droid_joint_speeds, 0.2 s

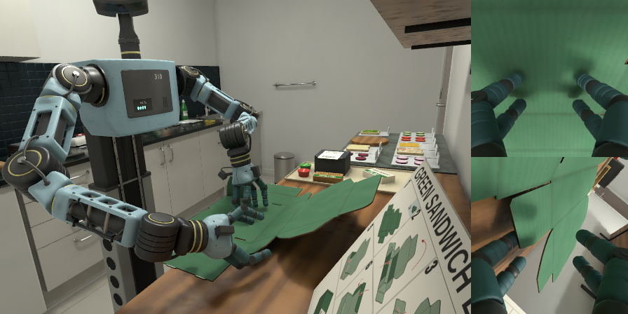R joints 31 42 -43 68 130 -47 -130, 587 -179 920, 44 84 -33, -42 52 75, 60, tips 18 -38 131, 19 38 131, -19 38 131, -19 -38 131. L joints 54 19 -78 93 43 -86 -19, 472 19 882, 25 0 -97, 0 100 0, 60, tips 18 38 131, 19 -38 131, -19 -38 131, -19 38 131. Torso joints 770. Base. Camera 860 -671 1247, -52 81 -25, 85 53 -6

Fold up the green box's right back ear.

[-0.11, 0.29, 0.00, 0.60, -0.08, 0.24, 0.35, 0.46, 0.000, 0.000, 0.000, 0.000, 0.000, 0.000, 0.000, 0.000, 0.000, 0.000, 0.000, 0.000, 0.00, 0.00, 0.00, 0.00, 0.00, 0.00, 0.00, 0.44, 0.000, 0.000, 0.000, 0.000, 0.000, 0.000, 0.000, 0.000, 0.000, 0.000, 0.000, 0.000, 0.000, 0.000, 0.000, 0.00]
